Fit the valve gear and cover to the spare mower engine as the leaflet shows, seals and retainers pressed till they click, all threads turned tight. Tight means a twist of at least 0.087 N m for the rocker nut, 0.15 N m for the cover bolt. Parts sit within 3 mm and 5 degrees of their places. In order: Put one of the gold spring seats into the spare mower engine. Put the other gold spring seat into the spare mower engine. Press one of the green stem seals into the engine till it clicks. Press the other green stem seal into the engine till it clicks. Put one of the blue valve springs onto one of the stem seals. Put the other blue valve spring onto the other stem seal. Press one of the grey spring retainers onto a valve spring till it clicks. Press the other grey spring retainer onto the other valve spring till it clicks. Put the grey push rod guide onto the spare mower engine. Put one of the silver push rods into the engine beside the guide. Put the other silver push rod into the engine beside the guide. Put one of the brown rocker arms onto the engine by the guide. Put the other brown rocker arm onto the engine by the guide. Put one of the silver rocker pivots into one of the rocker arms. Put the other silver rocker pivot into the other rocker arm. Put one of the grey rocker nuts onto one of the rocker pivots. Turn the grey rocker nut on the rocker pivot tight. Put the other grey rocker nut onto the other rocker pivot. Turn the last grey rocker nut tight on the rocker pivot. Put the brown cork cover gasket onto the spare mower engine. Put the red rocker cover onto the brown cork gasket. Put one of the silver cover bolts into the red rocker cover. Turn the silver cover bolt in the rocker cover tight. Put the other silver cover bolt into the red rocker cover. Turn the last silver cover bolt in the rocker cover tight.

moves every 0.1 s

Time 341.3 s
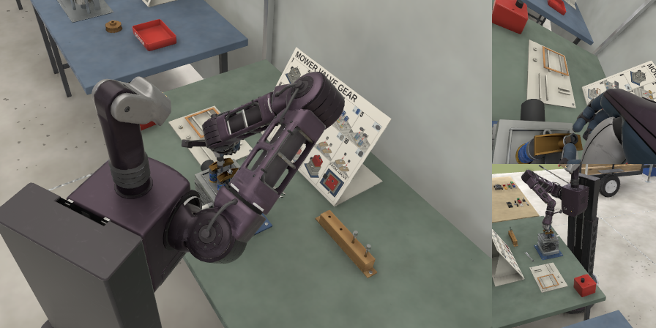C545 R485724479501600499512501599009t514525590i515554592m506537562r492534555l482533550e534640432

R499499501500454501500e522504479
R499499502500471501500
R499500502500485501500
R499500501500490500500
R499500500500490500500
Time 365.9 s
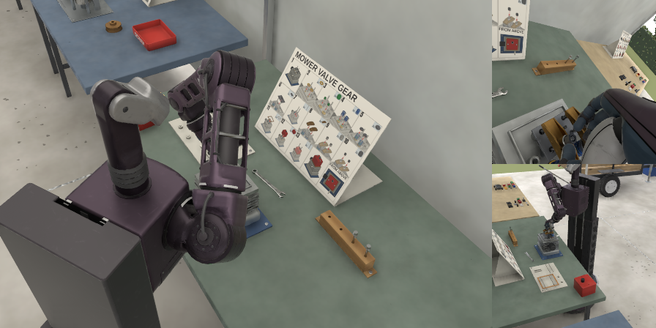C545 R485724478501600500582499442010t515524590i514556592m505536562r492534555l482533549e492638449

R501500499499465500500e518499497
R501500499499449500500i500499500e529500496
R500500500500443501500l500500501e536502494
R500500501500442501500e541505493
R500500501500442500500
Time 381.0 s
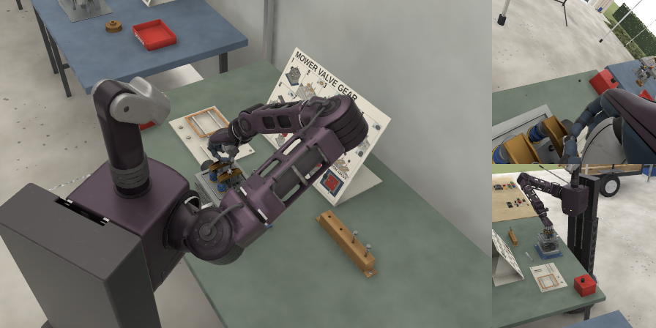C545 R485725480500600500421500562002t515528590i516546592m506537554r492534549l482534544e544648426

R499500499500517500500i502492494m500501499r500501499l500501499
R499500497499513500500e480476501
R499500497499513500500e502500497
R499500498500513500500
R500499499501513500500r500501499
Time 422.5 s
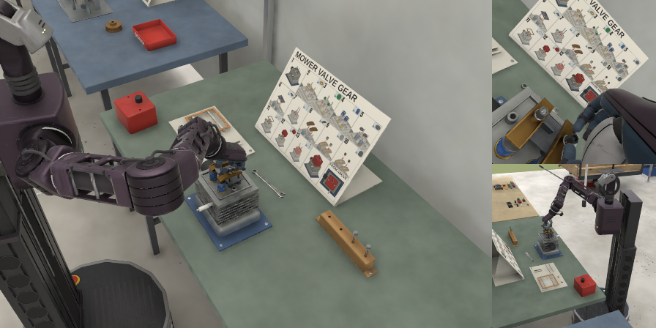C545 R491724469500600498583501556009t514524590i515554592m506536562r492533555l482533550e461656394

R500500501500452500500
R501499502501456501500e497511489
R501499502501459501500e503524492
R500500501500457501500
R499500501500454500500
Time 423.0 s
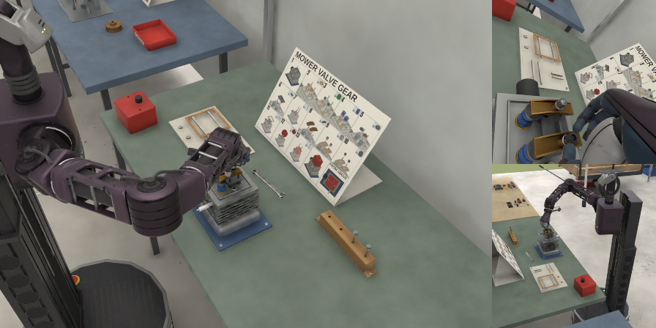C545 R491724470500600498514501599009t514524590i515554592m506536562r492533555l482533550e461664389

R498500502500449500500
R498500503500444500500
R498499503500450501500
R498499502501469501500e510506520
R498499501500488500500
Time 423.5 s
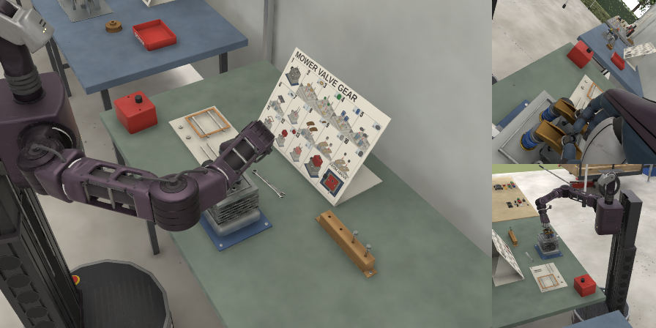C545 R491724471500600500446500584009t514524590i515554592m506536562r492533555l482533550e468673399

hold
hold
hold
hold
R499500501
R499501500
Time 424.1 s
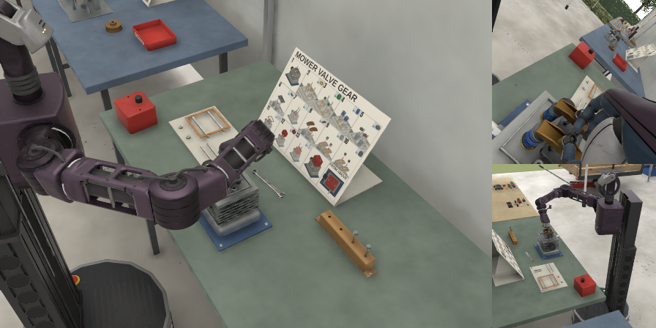C545 R491724470500600500445501583009t514524590i515554592m506536562r492533555l482533550e468673400

hold
hold
R499499501
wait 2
R499499501500499500500
R499499501500497500500t500503500i500496500
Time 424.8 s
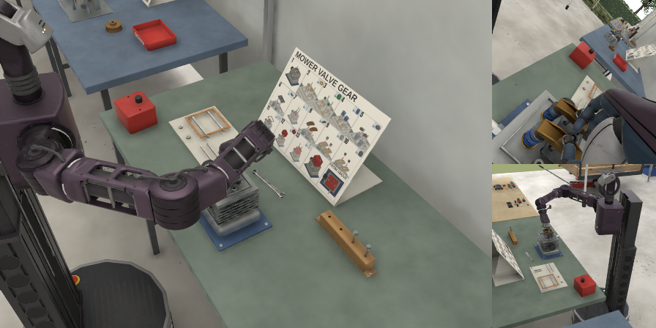C545 R491724470500600500444500583009t514524590i515554592m506536562r492533555l482533550e468673400

Rt500505500i501495500
Ri501495500
Ri501495500
Rt500497500i500495500
Ri500499500
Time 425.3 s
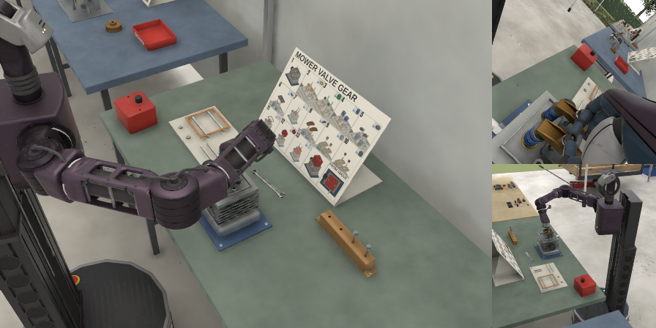C545 R491724470500600500442500582002t514528590i515548592m506536562r492533555l482533550e468673400

Rt500501499i500498498
Rt501505497i501495496m500500498r500500498l500500498
Rt501508496i501493495m500500497r500500497l501500498
Rt501506497
R499499501500501500500t501507498i502492496m500500497r500500498l501500498
R499499500500518500500m500500497r500500498
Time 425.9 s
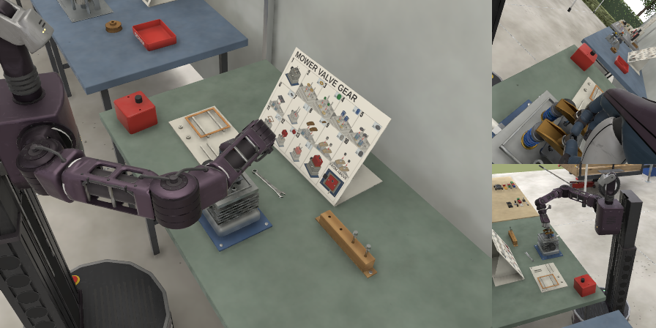C545 R491724471500600500443500582001t515528589i516547591m506536559r492533553l483533548e468673400

R500499500500540499500r500500498l500500498
R499499499501553499500i500492496m500500497r500500498l500500498e481485467
R499499499501554499500e482474476
R499500500501551500500m500500498r500500498l500500498e485466488
R499500500501546500500
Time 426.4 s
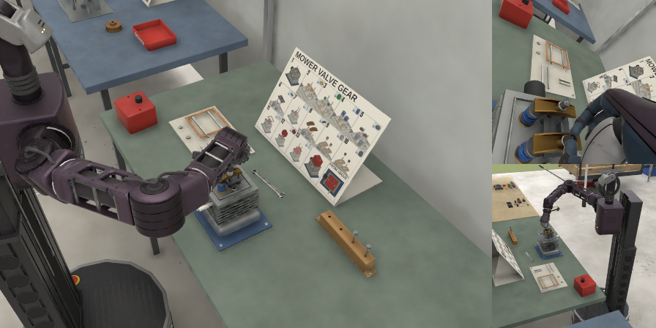C545 R491724470501600499516501599000t515529590i515547592m506536555r492533550l482533545e461664390

R498500500501542500500m500501498l500501499e493481498
R497500500500542500500r499501499l500501499e499502497
R498500500500547500500e506515502
R498499500501552499500
R498499500501557499500
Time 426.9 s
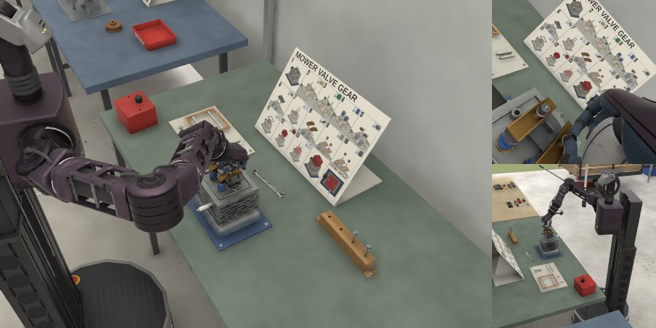C545 R491724469499600499574501567001t515529590i515547592m506537553r491534548l482534544e462662391

R498499501501559499500i502491495m500501500r500501499l500501499e516483543
R498499502500561500500e512462560
R497499502499561499500e504450572
R497499501499562499500e495450578
R498499501499562499500e488457577
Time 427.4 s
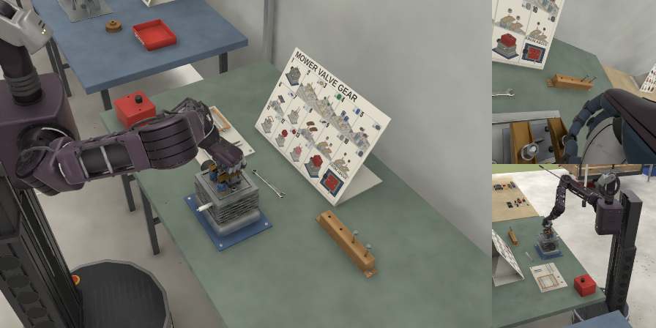C545 R491724469500600501593501464002t514529590i517547592m506538553r492535547l482535543e465647418

R498499501499562500500e485469572
R498498502499556500500t501505498i500494496r500501500e488485556
R499498502500536500500t500502499i500498499
R499499502t500499500i500501500r500499500
R499499501500503500500t500496500i500503500r500499500
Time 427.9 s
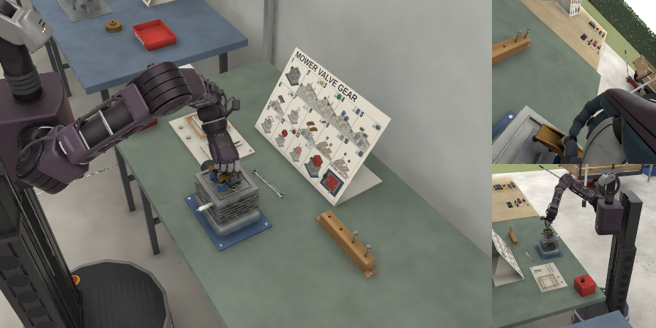C545 R490724469500600500545500411003t513528590i517547592m506538553r492535547l482535543e461639440

Rt500495501i500505500
hold
Rt501499500i500505500m500499503r500500502l500500502
Ri499503500m500500505r500499503l500499503
R499500501500495500500m500500505r500501505l500498505
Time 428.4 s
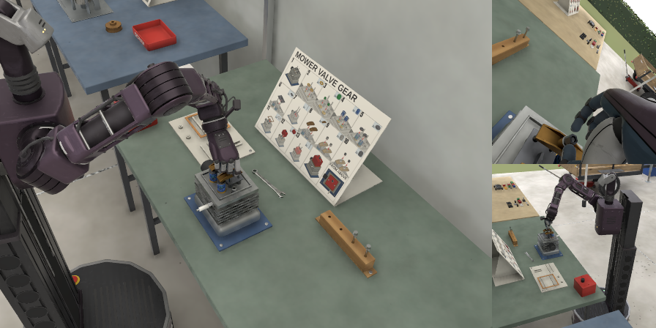C545 R490724469500600500545500411010t514524590i516554592m506537555r492534549l482535544e461639440

R500500501500475500500m499500505r500500505l500499503e496492491
R500499500500455499500i499500499m499499504l500500503
R499499500499443500500m500499504r500499503
R499499500499439500500i499500500r500500502e505508443
R499500501500439500500l501500501e512530424
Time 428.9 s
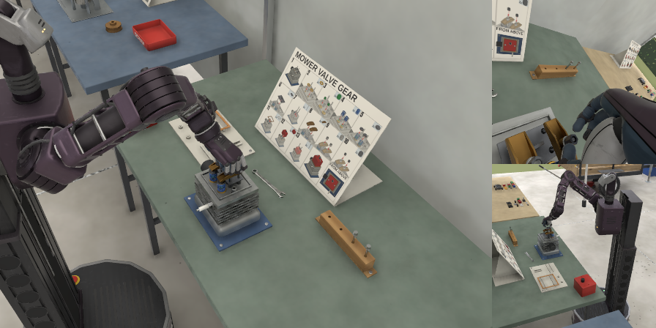C545 R490724469500600499592500461009t515524590i515554591m505537562r492534555l481534548e460636428

R500500501501440500500l501499502e511547414
R501500501501440500500l500500501e503554419
R501500501500441500500l500499501e495547434
R501500501500444500500
R500500501500448500500
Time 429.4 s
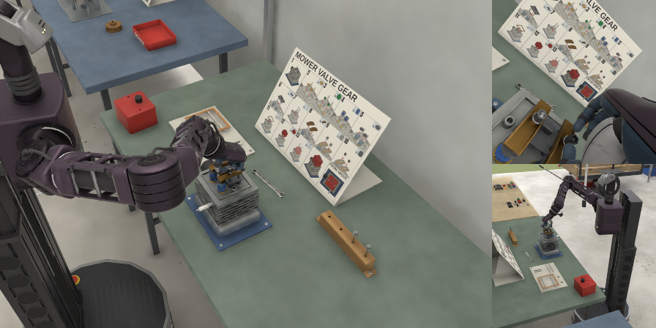C545 R491724470500600499582501557009t515524590i514554592m506537562r492534555l482533550e461656394

R500500501501452500500
R500499502501456500500e497512489
R501499502501459500500e503525492
R500500501500458501500
R499500501500453501500
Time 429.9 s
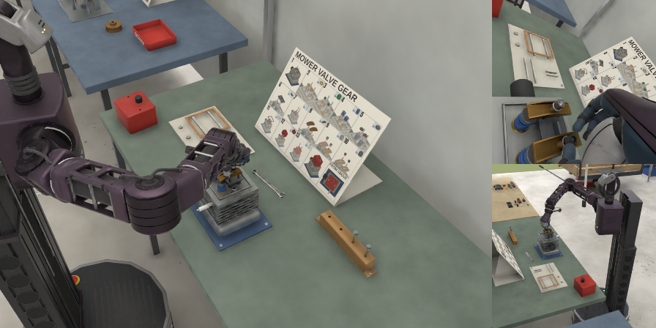C545 R491724470500600499522501598009t515524590i514554592m506537562r492534555l482532550e461664389

R499499502500448500500
R498499503501444500500
R498500503501450500500e517514530
R498500502501469500500
hold
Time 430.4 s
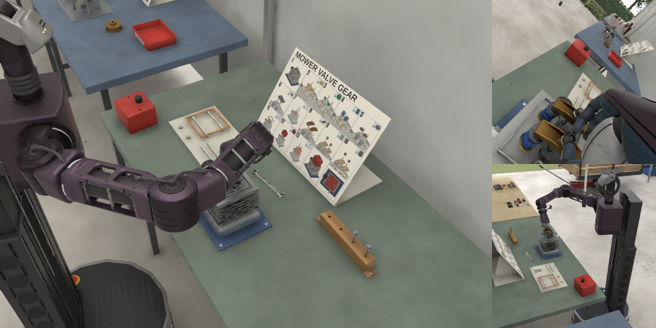C545 R491724471500600501446499584009t515524590i514554592m506537562r492534555l482532550e468673399

hold
hold
R499500500499498500500
R499501500498496500500t500505501i501495500
hold
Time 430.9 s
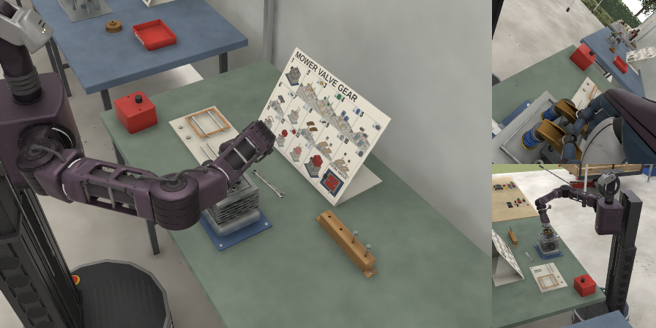C545 R491724470500600500442500582008t515525590i515554592m506537562r492534555l482532550e468673400

Rt500504500i501495500
Ri500495500
R498499501t500496500i500495500
Rt500498499i500498499
Rt501502498i501497497m500500499r500500499l500501499
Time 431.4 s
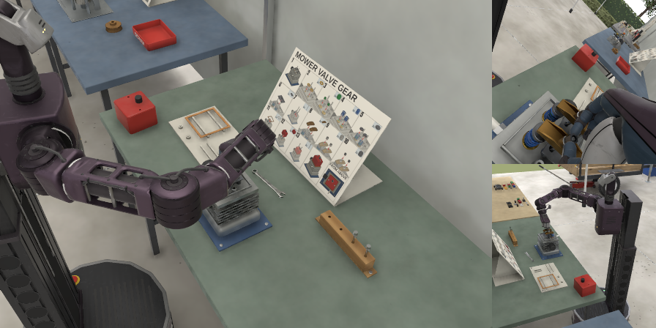C545 R491724470500600499442501581004t514526591i515547593m506537562r492534555l482532550e468673401

Rt501507496i502494495m500500497r500500497l501500498
R499500500500504500500t501507497i502493496
R500500500500523499500t500507497i501492496m500500497l501500498
R500499499500544499500m500500497r500500498l501500498e484488470
R500499498500554499500r500500498
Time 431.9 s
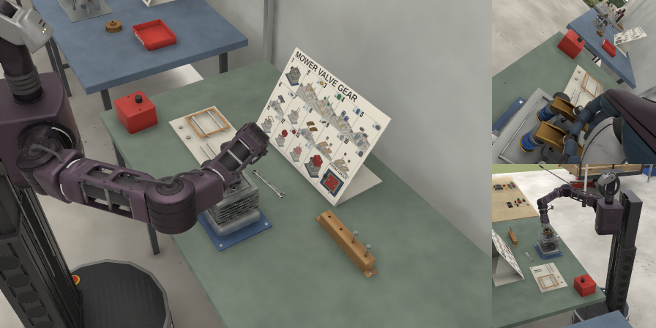C545 R491724470501600498466502594002t515528589i516547591m506537558r492534552l483533547e466671395

R500499499501553499500m500500497r500500498l500500498e482473477
R500500499501550499500r500500498l500500498
R499499499501545500500
R498500499501542500500i502491495m500500498r500500498l500500498e494484499
R498500500500543500500e500503498
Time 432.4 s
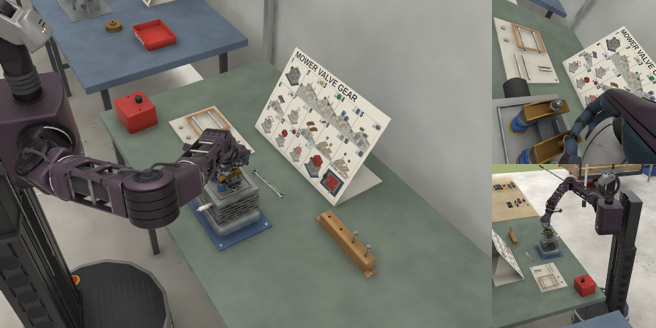C545 R491724470500600499545501589001t515529589i516547592m506537555r492534550l483533545e460659389

R498500499500549499500e506514502
R498499499500554499500m500501499r500501499l500501499
R498499500501558498500
R498499500500560499500e516479547
R497499501500561499500e511459562
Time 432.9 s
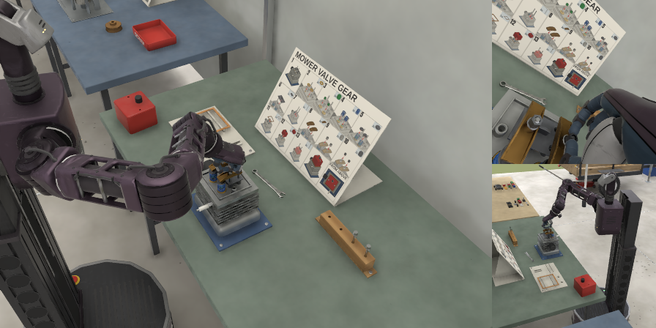C545 R491724469500600500595501531001t514529589i517547592m506538553r492535548l482534543e465661399

R497499501499562499500t501506498m500500499r499501499l500501500e503447574
R497499500499562499500e494451578
R497499500499562499500e487459578
R498498500499563498500e485473570
R498498501499554498500t501504499i500495497e489488553
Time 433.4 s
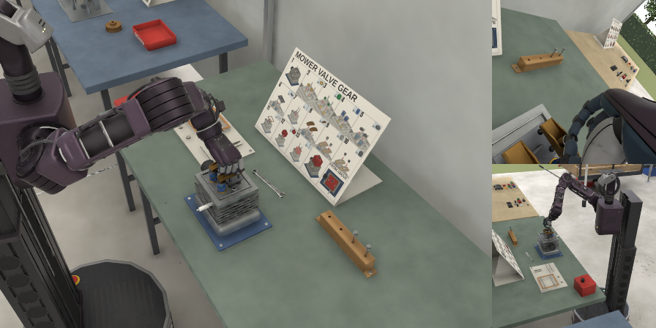C545 R490724469500600500568500426002t514528590i517546592m506538552r491536547l482535543e462640434

R498498501500532499500t500501500i500499500
R499499501500512500500t500498500i500502500
Rt500496500i500504500
R499499501t500496499i500505499
Ri500504500
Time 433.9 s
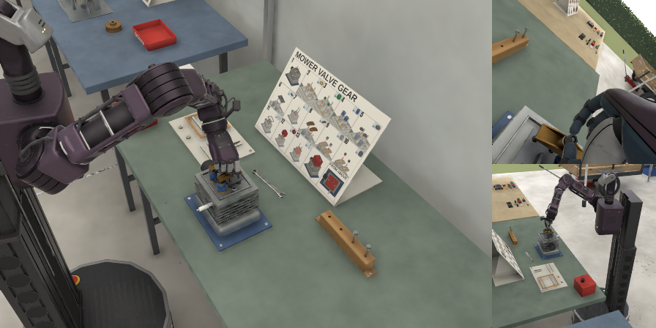C545 R490724469500600500545499410007t514525590i517550592m506538552r491536547l482535543e461639440

Rt501500500i499504500m500499504r500500501l500500501
Rt500501501m500499505r500499505l501498503
R499500500500492500500t500501501i498502500m500500505l500498504
R500500500500471500500m500500505r500499503l500499503e495491488
R500499500500451500500m500500505r500500502
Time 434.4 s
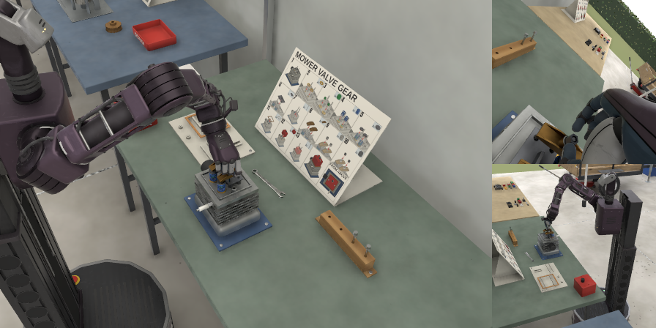C545 R490724469500600500551499414009t514525590i515554592m506537557r491534552l482533547e461638439

R499499500499441500500r500500502l501500501
R499499500499439501500l501500501e505507443
R499500501500440501500r500500502l500500501e511528426
R500500502501440501500l500500501e510546415
R501500501501440500500l500500501e502554419
